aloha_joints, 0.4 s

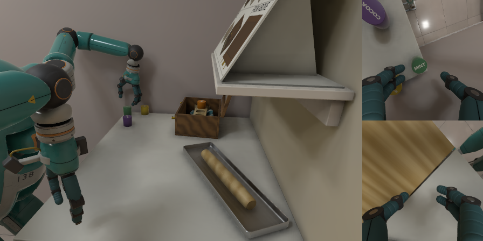R joints 112 82 -65 132 107 -92 -61, 379 -196 934, 1 0 -100, -76 65 0, 56, tips 0 -37 145, 12 36 147, -12 35 146. L joints 105 142 -93 116 101 -92 -24, 198 589 905, -25 8 -97, -91 32 26, 72, tips 0 45 146, 12 -43 147, -12 -44 147. Torso joints 380. Base. Camera 648 -545 1269, -15 92 -37, 99 16 2
[1.831, 2.487, -1.617, 2.027, 1.757, -1.602, -0.413, 0.57, 0.000, 0.045, 0.146, 0.012, -0.043, 0.147, -0.012, -0.044, 0.147, 1.955, 1.428, -1.135, 2.312, 1.865, -1.600, -1.071, 0.44, 0.000, -0.037, 0.145, 0.012, 0.036, 0.147, -0.012, 0.035, 0.146, 0.380, 0.000, 0.000, 0.000]

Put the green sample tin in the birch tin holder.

[1.808, 2.474, -1.704, 2.060, 1.721, -1.496, -0.386, 0.35, 0.000, 0.030, 0.146, 0.012, -0.029, 0.147, -0.012, -0.029, 0.147, 1.955, 1.428, -1.135, 2.311, 1.865, -1.601, -1.071, 0.45, 0.000, -0.037, 0.145, 0.012, 0.037, 0.147, -0.012, 0.036, 0.146, 0.379, 0.000, 0.000, 0.000]
